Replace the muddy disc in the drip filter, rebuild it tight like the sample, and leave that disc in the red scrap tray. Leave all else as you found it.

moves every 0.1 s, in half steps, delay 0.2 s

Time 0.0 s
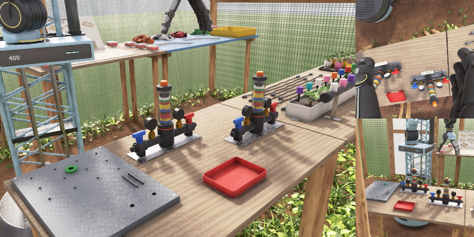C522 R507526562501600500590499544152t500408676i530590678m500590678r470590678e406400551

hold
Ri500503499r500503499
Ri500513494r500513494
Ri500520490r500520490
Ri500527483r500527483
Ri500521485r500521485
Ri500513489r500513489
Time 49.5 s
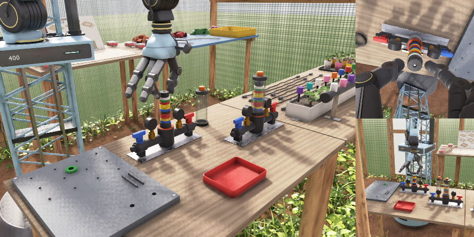C522 R486566482500600501431501427039t500468676i530625657m500530678r470625657e423414532

R500500500498596501500
R499498498498596501500
R500500500500594500500t500501500m500499500
R500500500500582500500t500504500m500495500
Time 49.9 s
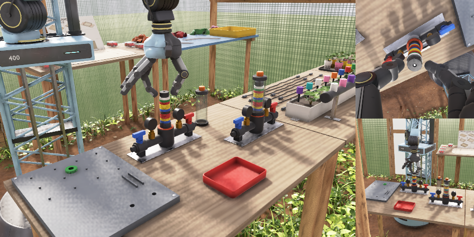C522 R486566482500600500401500484039t500468676i530625657m500530678r470625657e428416541

R500500500500566500500t500508500m500492500
R500500500500538500500t500510500m500495500
Rt500504500m500495500
Rt500499500m500499500
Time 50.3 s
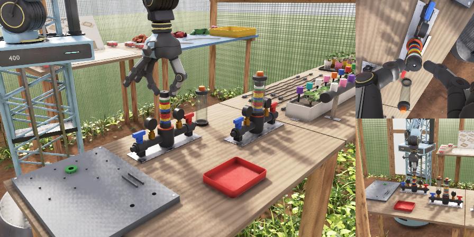C522 R486565482500600500415500553032t500471676i530625657m500526678r470625657e432418548

Rt500504498i500498502m500491497r500498502
R498500501500498500500t500511496i500494505m500483494r500493506
R498500501500476500500t500516494i500493506m500478491r500493506
R500498500500450500500t500513496i500492506m500482493r500492506
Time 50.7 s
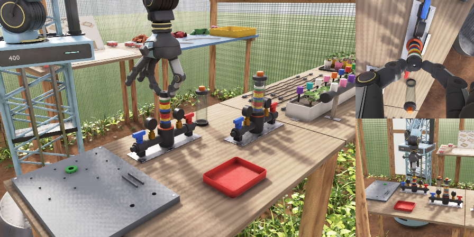C522 R486566482500600500418500557026t500473676i530624657m500522678r470624657e433418548

R499498498500428500500t500511497i500492506m500486495r500492506
R499498498500412500500t500513496i500492506m500483493r500492506
R500498500500404500500t500514495i500492505m500480492r500492505
R500500500500402500500i500492505r500492505
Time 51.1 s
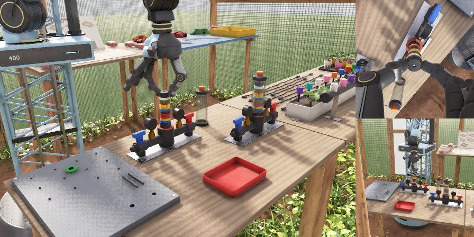C522 R486566482500600500404500527023t500475675i530615664m500521677r470615665e430417545

R500498500502402499500i500492505r500492505
R500498500502404499500i500492505r500492505
R500500500502404499500i500492504r500492504
R498498501502404499500i500493503
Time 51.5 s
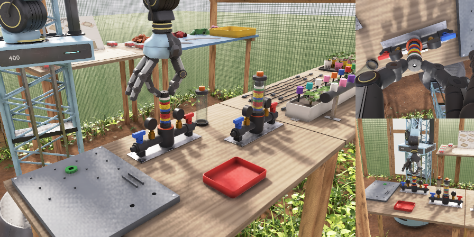C522 R486566482500600500411500455022t500475675i530605671m500521677r470605671e425415536

R500498500502404499500
R501500502500404500500i500497502r500497501
R499498503502404499500
R499498503502402499500
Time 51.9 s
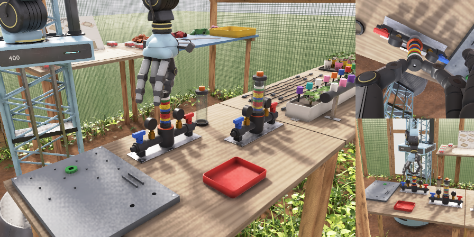C522 R486566482500600500465500406022t500475675i530597675m500521677r470597675e420413528

R498500501502402499500
R499498503502404499500
R499500503502404499500
R499500503500404500500
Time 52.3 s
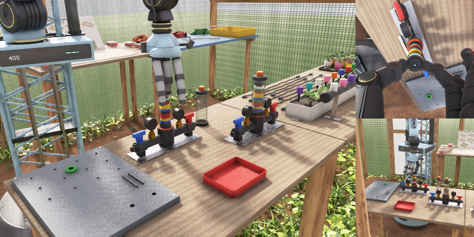C522 R486566482500600500538500407022t500476675i530595677m500522677r470595676e416413520

R499498503501404502500
R499500503503404501500
R498500504503402501500
R498500504501402502500
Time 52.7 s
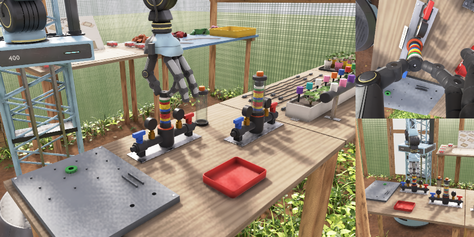C522 R486565482500600499590500457022t500476675i530595677m500522677r470595676e411413512

R498500504501404502500
R498500504503404501500
R497500502503404501500
R497500502500404500500
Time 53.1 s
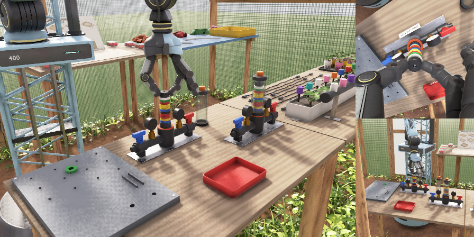C522 R487565482500600500596500529022t500476675i530595677m500521677r470595676e406415504

R496500505500404500500
R495500503501404502500e474520453
R497500502501402502500
R497500502501402502500
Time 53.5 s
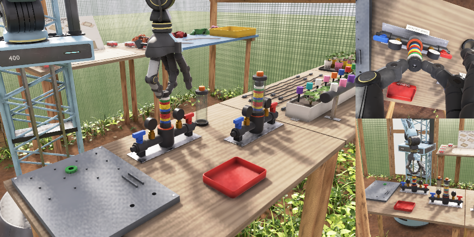C522 R487565482501600500551500586022t500476675i530595677m500521677r470595676e401418495

R497500502500404500500
R497500502500406500500
R496500501501406502500
R496500501501406502500
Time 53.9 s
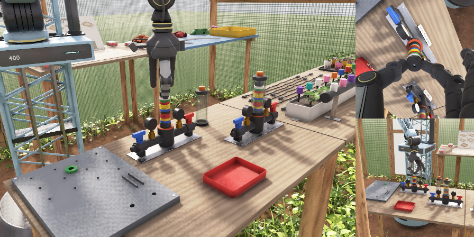C522 R487565482500600500479500598022t500475675i530595677m500521677r470595676e396423485

R496500501502408499500
R497500499502412499500
R498500501500422500500
R498500501500440500500t500510497m500485495
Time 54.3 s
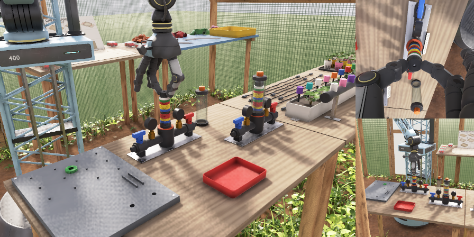C522 R486565482500600500420500560022t500475675i530595677m500521677r470595676e391429476

R498500501500468500500t500503499m500496499
Rt500499500m500501500
hold
Rt500499500
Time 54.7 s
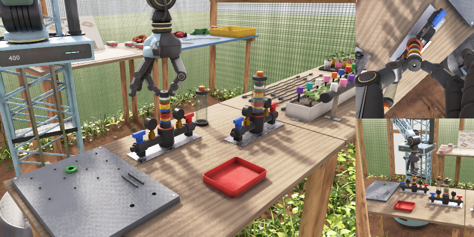C522 R486565482500600500402500521023t500475675i530595677m500521678r470595676e389434471

Rm500501500
Rt500497500m500503500
Rt500494500i500511494m500507500r500511494
Rt500493500i500517491r500517491
Rt500497500i500522486r500517490
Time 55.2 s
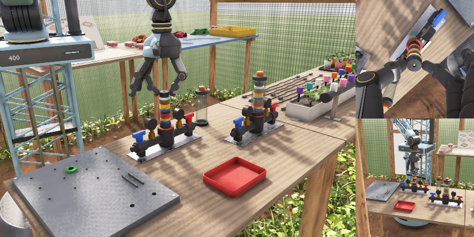C522 R486565482500600500402500520030t500472675i530595676m500524678r470595676e389434471

R499500498500506500500i500517487r500515490
R499500498500528500500i500510492r500513490
R500500500500552500500i500509492r500510492e508486516
R501498502500574500500i500509492r500506495
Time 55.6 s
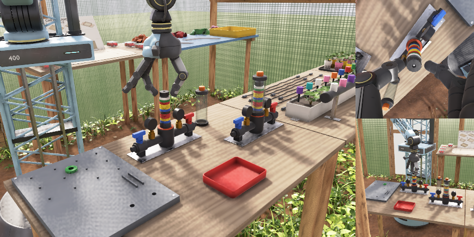C522 R486565482500600500403500524039t500467676i530616665m500530678r470616664e389434471

R500498500500588500500i500505496
R500498500498592501500i500505496r500502499
R500498500498592501500i500502498
R500500500500592500500
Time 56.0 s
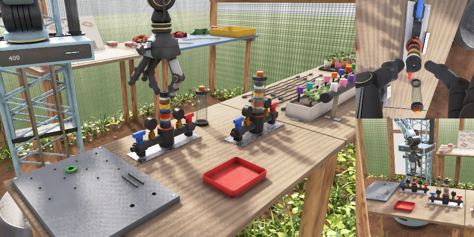C522 R486565482500600500433500574039t500467676i530623658m500530678r470624657e392429477

R500500500500592500500i500502498
R500498500500592500500
R498498501500594500500
R497498499498596501500
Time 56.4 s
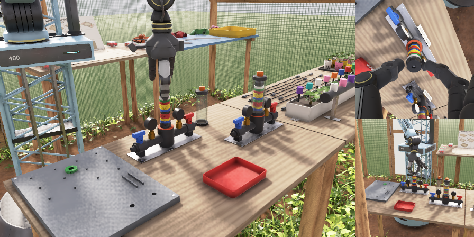C522 R486565482500600500497500600039t500467676i530622659m500530678r470625657e397423486

R499500498498596501500
R502500499500596500500
R500500500500596500500
R498498501500596500500
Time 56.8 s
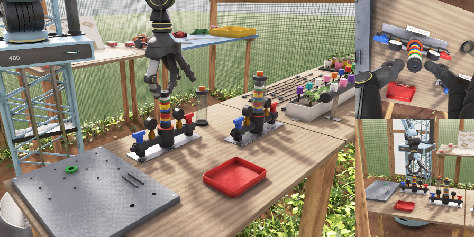C522 R486565482500600500565500576039t500467676i530623659m500530678r470625657e401418495

R499498503498596501500
R500500500498596501500
R500498500500596500500
R500498500500596500500
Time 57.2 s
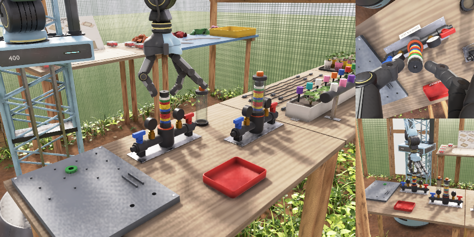C522 R486565482500600500599500512039t500467676i530623659m500530678r470625657e406415504

R500500500498596501500
R500500500498596501500
R498500501500596500500
R497498499500596500500
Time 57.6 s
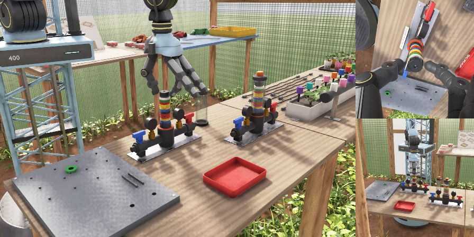C522 R486565482500600500581500442039t500467676i530623659m500530678r470625657e411413513

R500498500498596501500
R501500502498596501500
R500500500498596501500
R499500498498596501500
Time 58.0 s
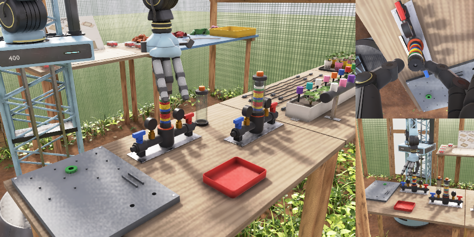C522 R486565482500600501521501402039t500467676i530623659m500530678r470625657e416413521

R500500500499596498500
R501500502499596498500
R500498500498596501500
R500500500499596503500
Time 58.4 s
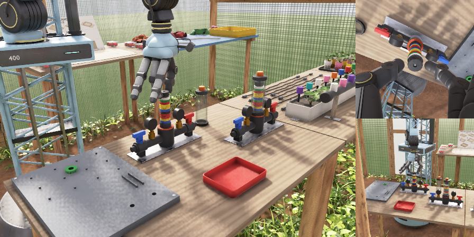C522 R486565482501600500449501414039t500467676i530623659m500530678r470625657e421413529

R500500500500596500500
R500500500500596500500e518506531
R498500501498596501500
R500500500498596501500
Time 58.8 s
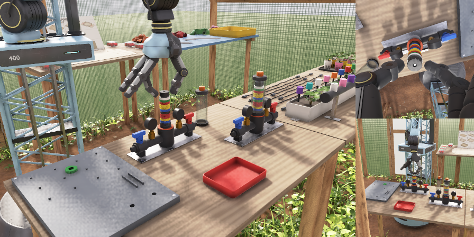C522 R486565482500600501404501471039t500467676i530623658m500530678r470625657e426415538

R500500500500592500500t500502500i500502498m500498500
R499500498500578500500t500505500m500495500
R500500500500558500500t500508500m500492500
R501498502500530500500t500510500i500502498m500496500
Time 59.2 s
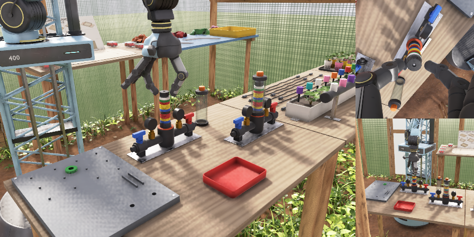C522 R486565482500600500409500540037t500468676i530623659m500529678r470625657e430417545

Rt500504500m500496500
Rt500499500m500496500
Rt500501500m500499500
R498500501500492500500t500508498i500501499m500491497r500498502
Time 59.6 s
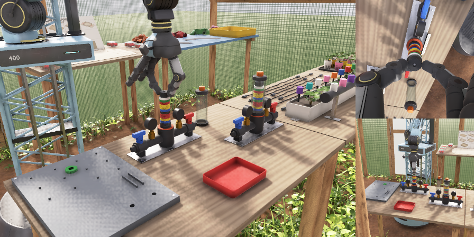C522 R486565482501600500418500558025t500475676i530622660m500523678r470625657e432418549

R499502498500468500500t500513496i500497503m500485494r500494505
R499500498500442500500i500493506r500492507
R497500499500422500500t500512496i500491507m500485494r500492506
R498500501500408500500t500514495i500492506m500482493r500492506
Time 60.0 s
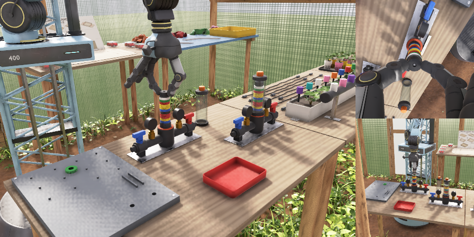C522 R486565482500600500410500543022t500476676i530619662m500521677r470621660e432418547

R500500500500404500500t500515494i500494504m500480492r500492506
R500500500500404500500i500496503r500492505
R498498501500402500500t500514495i500495503r500492505
R498498501502402499500
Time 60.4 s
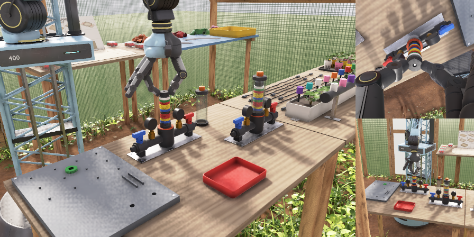C522 R486565482500600500403500476021t500477675i530610669m500521677r470611668e427415540

R500500500502404499500i500498501r500494504
R500500500502404499500i500497502r500494503
R500498500500404500500i500496502r500496502
R500500500500404500500
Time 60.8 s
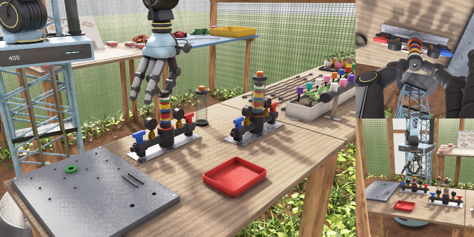C522 R486565482500600500445500416021t500477675i530606671m500521677r470603673e422413532

R498500501502404499500m500479492r500497501
R498500501502404499500i500497501
R501500502502404499500
R499500503503402501500i500496502r500497501
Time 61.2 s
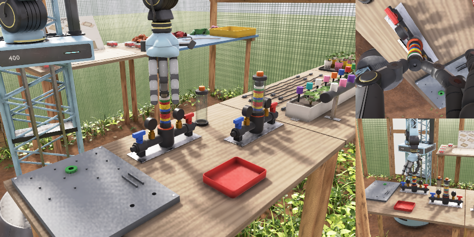C522 R486565482500600500516500401021t500477675i530602673m500522677r470598675e417413524

R499500503503402501500i500496502
R499500503500404500500
R499500503500404500500
R499500503503404501500
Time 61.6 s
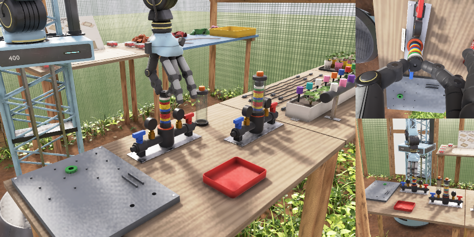C522 R486565482500600500579500438021t500477675i530597676m500522677r470595676e412413515

R499500503503404501500
R498500504501404502500
R498500504501402502500
R498500504503402501500
